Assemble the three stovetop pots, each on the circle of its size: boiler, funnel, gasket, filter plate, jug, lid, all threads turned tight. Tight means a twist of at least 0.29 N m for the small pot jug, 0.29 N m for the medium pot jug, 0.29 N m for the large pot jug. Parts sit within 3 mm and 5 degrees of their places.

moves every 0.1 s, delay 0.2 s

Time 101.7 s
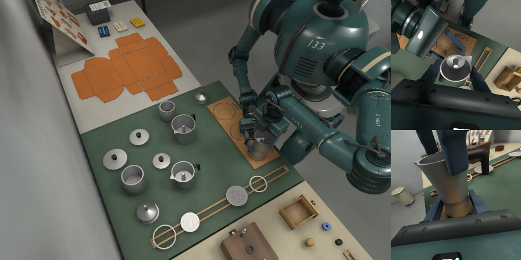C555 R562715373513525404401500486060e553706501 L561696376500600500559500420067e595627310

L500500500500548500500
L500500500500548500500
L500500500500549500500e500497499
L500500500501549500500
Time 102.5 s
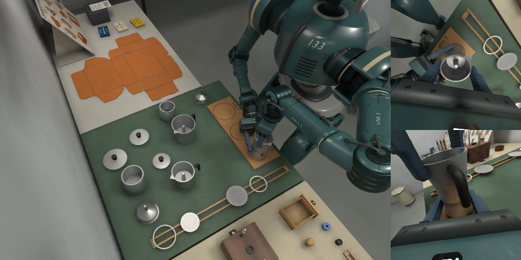C555 R562715373513526404401500487060e553706502 L561696375500600499432500427067e594625310

L501500500501549500500
L501500500501548500500e501496501
L501500500500549500500
L501500500500548500500
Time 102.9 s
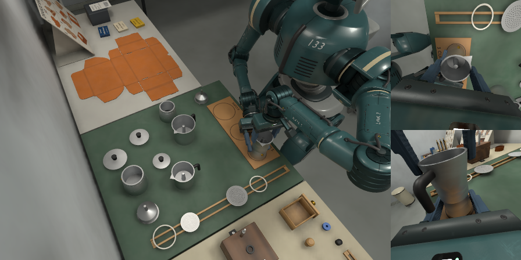C555 R562715373513526404401500486060e553706502 L561697375499600500400499491067e595624310

L501500500500549500500
L500500500500538500500
L501500500500520500500
hold
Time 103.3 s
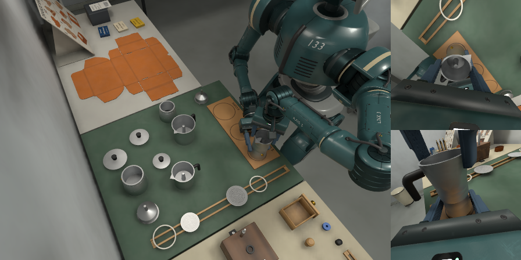C555 R562715373512525404401500487061e554706501 L561697376499600500418499557067e595624310

hold
L500500499499505499490
L500500499499508499500
hold
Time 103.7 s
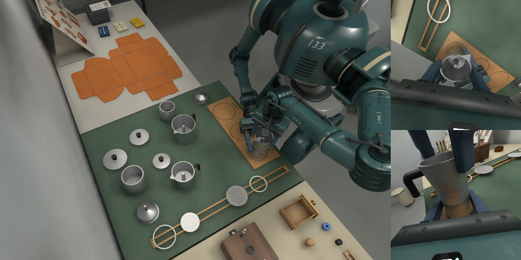C555 R562715373512525404401500487060e554706501 L561696376499600501423499564067e595624310

hold
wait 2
L501500499499500500500
L501500499499499500512
L501500499500499499500
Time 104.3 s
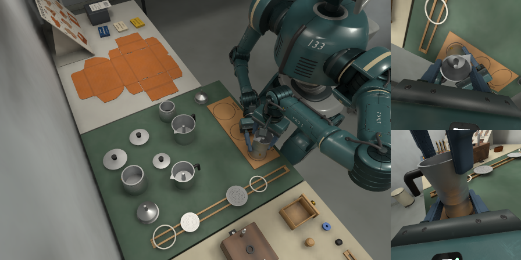C555 R562715373512525404401500487060e554706501 L561697376499600500428499569067e595624310

L501500499500499499500
hold
hold
hold
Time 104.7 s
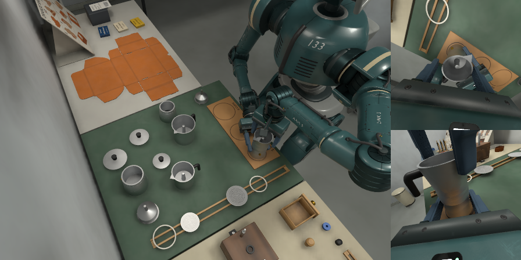C555 R562715373513525404401500487060e553706501 L561697375500600500427500568079e595624310

hold
R500500500
Re506501499
R500500499
R500500498
hold
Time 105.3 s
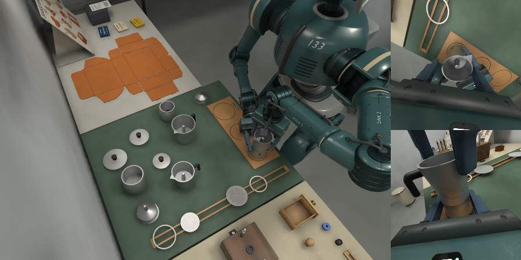C555 R562715373513526404401500486060e554706501 L561696375500600500427500568079e595624310

R500500499500500500526
hold
hold
hold
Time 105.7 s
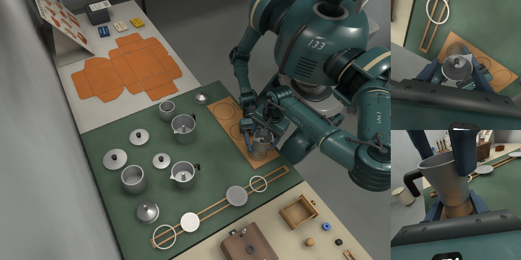C555 R562715373513526404401500486069e554706501 L561697375500600500427500568079e595624310

hold
hold
R499499503e505500503 L500498500
R497494519e509496519 L500489500e501490501
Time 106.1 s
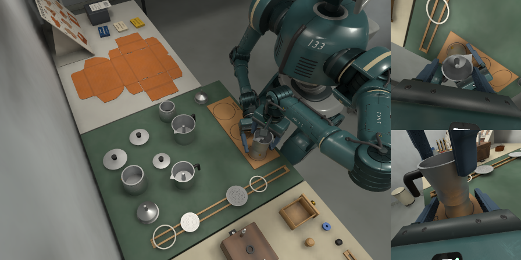C555 R562715373513526404401500486086e554706501 L561697375500600500427500568079e595624310

R496487534 L499479500
R496470534 L498478497
R495454524501500502460 L496483491500496500491
R487454513505498512460 L493486482500483500500
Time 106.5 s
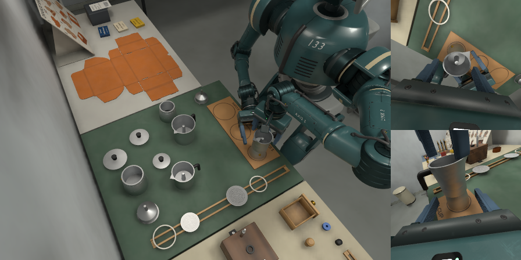C555 R560708384513526404401500486086e556703511 L561689375500600500427500568079e596619310

R476462504509495522460 L490487474500469500500
R459475494513493529460 L486488466500458500500
R446487487516490532500 L484489462500453499500e522495495
R441494484517487533500 L484491460500452499500e520495496
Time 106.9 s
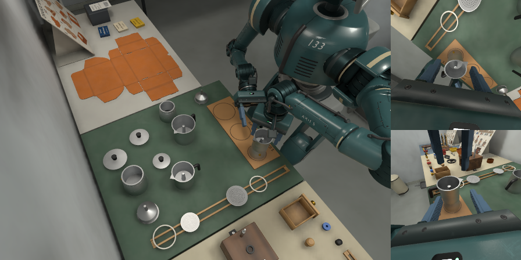C555 R553693387511537408404480481062e550702509 L558684367499600500409499541070e602618308

R440496485517486532500 L483493460499451500500e515498497
R440495485518484530500 L484494460499451500500e511500498
R439494484519482528500 L484494459500451500500e509499499
R440494484519480526500 L484495459500452500500
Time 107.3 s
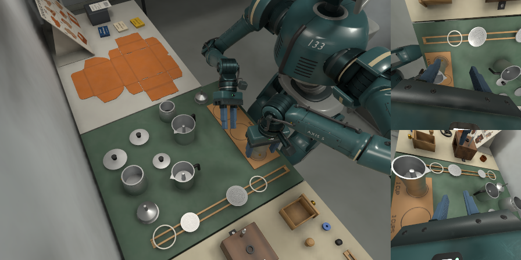C555 R524690380502566425434444450035e514687489 L550680347500600500408500460070e612617306

R440494485519478525500 L484497459499452500500
R441494486520477523500 L484500461499453500500
R441494486521475521500 L485502463500456500500e498501500
R441494485522474519500 L489507471500467500500e495500501
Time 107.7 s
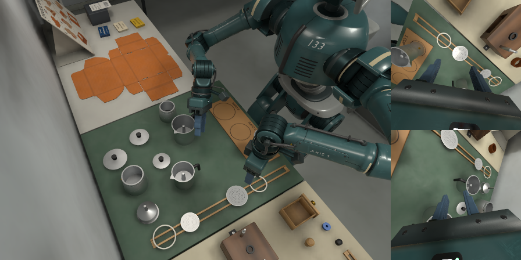C555 R498688373494584447477447418035e500667474 L543679330500600500458500409070e614617306

R442497486522473517500 L492510480499480500500
R450511489522473514500 L496508491499491500500
R459527491521474512500 L499503497
R475540496518478509500
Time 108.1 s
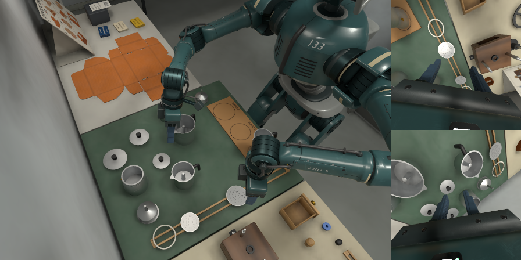C555 R474688367488596474524477406035e498650454 L539682320501600500492500400070e612618306

R491546500513484507500
R498544501508491504500
R500534501
R500520500
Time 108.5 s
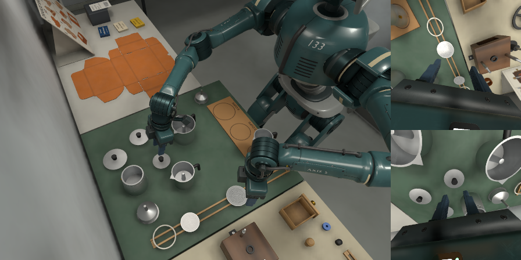C555 R467705367483598491548500412035e504650442 L539682320501600500492500400070e612618306

hold
R500501500
hold
R500502500
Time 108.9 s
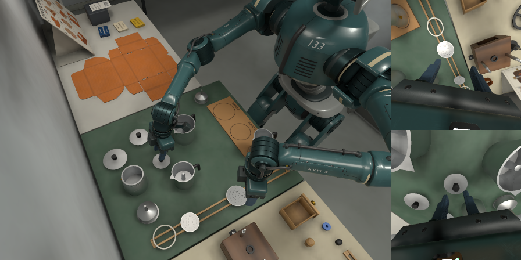C555 R467710367482598491548500412035e505652442 L539682320500600500492500400070e612618306

R502510500500499500500
R504520500
R503522500500500500500
R501517499
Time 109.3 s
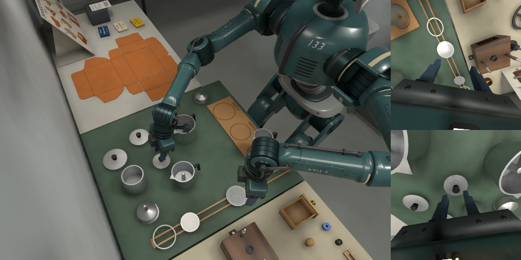C555 R468715367483598491549500413035e506654442 L539682320500600500492500400070e612618306

R500510500
hold
hold
R500499500500500500474
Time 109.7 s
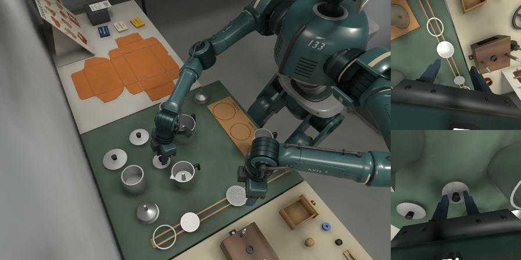C555 R468720367482598491548500413035e507656441 L539682320500600500492500400070e612618306

hold
hold
hold
hold
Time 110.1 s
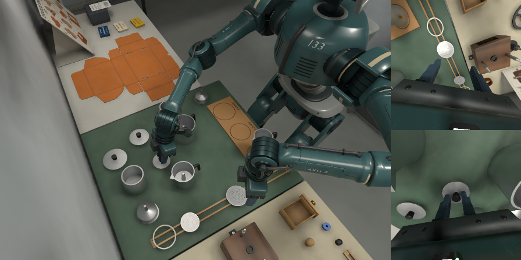C555 R468720367483598491549500413019e507656441 L539682320500600500492500400070e612618306

hold
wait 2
R500480500
R502460500e492488507
R513451500500498500500
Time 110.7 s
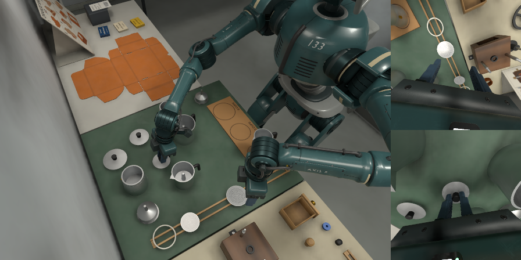C555 R468717367482598491548500413018e506655441 L539682320501600500492500400070e612618306

R527453501500497500500
R542464502500496500500
R553477503501495499500
R559484503501495499500
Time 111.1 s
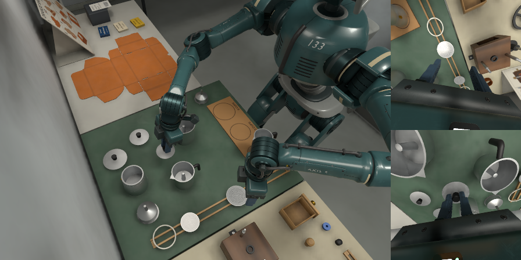C555 R479697367482598489552500414018e501650447 L539682320500600500492500400070e612618306

R561485503501495500500
R561486503501495500500e504504494
R562486503500495499500e505502491
R562486502500495499500e504491488
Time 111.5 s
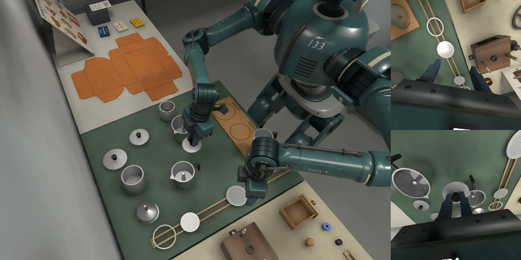C555 R504690368483598488558501419018e501651448 L539682320501600500492500400070e612618306

R562486502501495499500e503475484
R562486503501495499500e506473480
R562486503500495500500e509475479
R561487503500495500500e513474476
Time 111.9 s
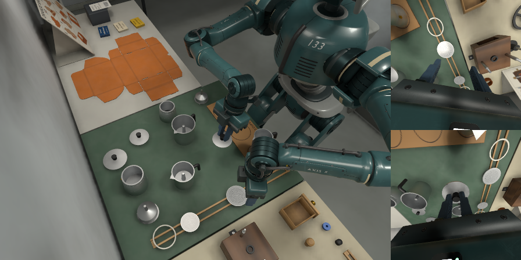C555 R531684369484598487564500423018e503643441 L539682320501600500492500400070e612618306

R558491502501495499500e516477475
R542503502501496499500
R524512501
R510511500
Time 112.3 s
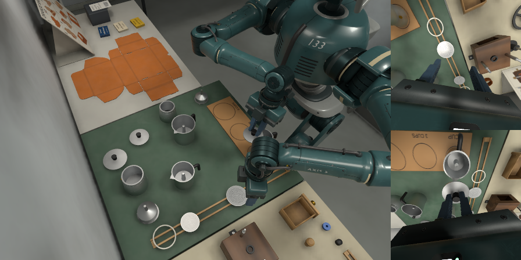C555 R554681371485598487569501428018e509635431 L539682320500600500492500400070e612617306

hold
hold
hold
R506506506498500502500
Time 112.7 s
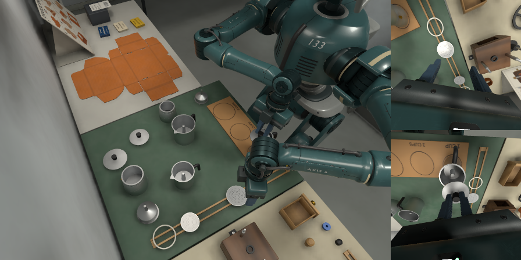C555 R556684371485598487569500428018e510636430 L539682320500600500492500400070e612617306

R512512512495500505500
R513512513495499505500
R511510511497500504500
R507507507499500501500
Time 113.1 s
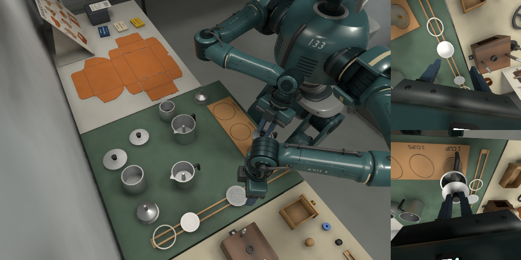C555 R560687374480596481570500428018e510637430 L539682320500600500492500400070e612617306

R503505503501500499500
R500503500503500497500
R500503499504500496500
R499503499504500496500
